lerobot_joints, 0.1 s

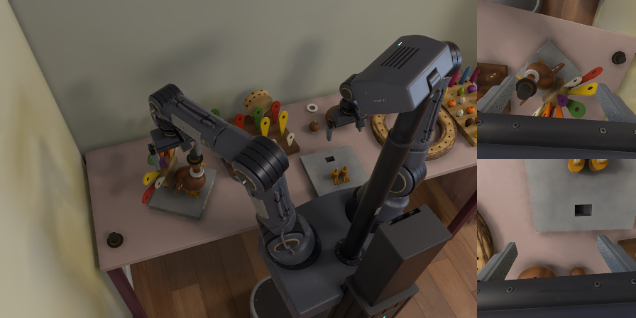R joints -21 19 -21 123 -25 43 27, 360 -231 132, -1 -6 -100, 12 99 -6, 110. L joints 80 -7 59 95 -13 82 -20, 344 381 340, 0 0 -100, 0 100 0, 110. Torso joints 525. Base. Camera -413 538 1318, 55 -25 -79, -42 -91 0
{"right_j1.pos": -20.7, "right_j2.pos": 19.1, "right_j3.pos": -21.3, "right_j4.pos": 123.0, "right_j5.pos": -25.4, "right_j6.pos": 42.5, "right_j7.pos": 26.8, "right_grip.pos": 100, "left_j1.pos": 79.5, "left_j2.pos": -7.4, "left_j3.pos": 58.6, "left_j4.pos": 94.5, "left_j5.pos": -12.5, "left_j6.pos": 82.3, "left_j7.pos": -19.8, "left_grip.pos": 100, "t1.pos": 525.4, "forward.pos": 0.0, "left.pos": 0.0, "turn_left.pos": 0.0}

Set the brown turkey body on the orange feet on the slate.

{"right_j1.pos": -18.3, "right_j2.pos": 20.4, "right_j3.pos": -19.5, "right_j4.pos": 120.1, "right_j5.pos": -26.5, "right_j6.pos": 44.0, "right_j7.pos": 17.3, "right_grip.pos": 100, "left_j1.pos": 79.5, "left_j2.pos": -7.4, "left_j3.pos": 58.7, "left_j4.pos": 94.5, "left_j5.pos": -12.5, "left_j6.pos": 82.3, "left_j7.pos": -19.7, "left_grip.pos": 100, "t1.pos": 525.4, "forward.pos": -0.1, "left.pos": 0.0, "turn_left.pos": 0.0}
